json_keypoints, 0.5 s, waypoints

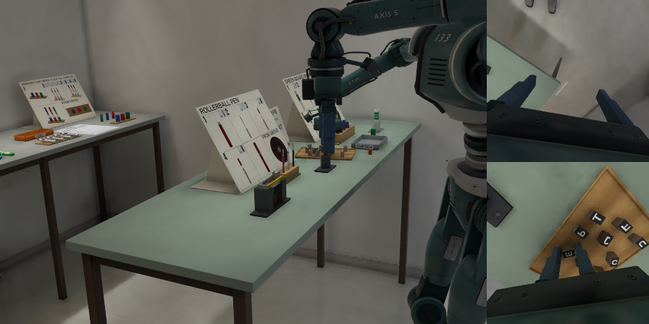R 346 -588 28, 0 0 -100, 62 -78 0, 27. L 419 407 306, 0 0 -100, 0 100 0, 110. Base. Camera 487 1412 543, 9 -96 -27, -100 -8 -4
{"right": {"points": [346.1, -588.3, 148.5, 331.6, -569.5, 28.5, 360.8, -606.1, 28.4]}, "left": {"points": [418.7, 407.0, 426.4, 418.7, 472.0, 306.4, 418.8, 342.0, 306.4]}, "base": [0.0, 0.0, 0.000]}

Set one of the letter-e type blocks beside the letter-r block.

{"right": {"points": [346.2, -588.3, 148.5, 340.1, -580.0, 28.5, 352.5, -595.6, 28.5]}, "base": [-0.1, -0.2, 0.000]}
